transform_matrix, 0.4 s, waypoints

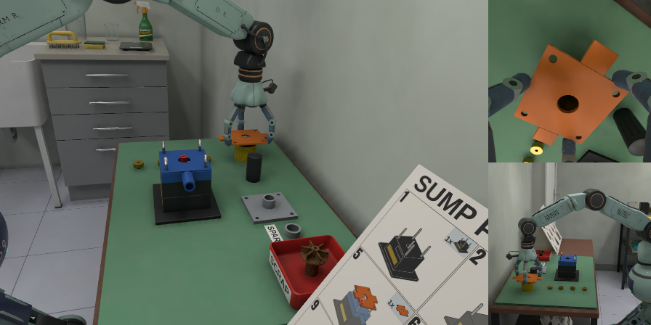R 585 232 81, 0 1 -100, 0 -100 -1, 102, tips 0 -55 147, 53 29 147, -54 30 147. Base. Camera 331 -611 435, 26 86 -45, 96 -26 6
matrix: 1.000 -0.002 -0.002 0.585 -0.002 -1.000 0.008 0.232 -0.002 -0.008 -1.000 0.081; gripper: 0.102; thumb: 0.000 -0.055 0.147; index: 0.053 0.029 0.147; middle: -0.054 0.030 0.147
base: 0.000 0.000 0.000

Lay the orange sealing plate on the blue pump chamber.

matrix: 1.000 -0.002 -0.003 0.499 -0.002 -1.000 0.008 0.143 -0.003 -0.008 -1.000 0.164; gripper: 0.087; thumb: 0.000 -0.045 0.147; index: 0.034 0.022 0.147; middle: -0.035 0.023 0.147
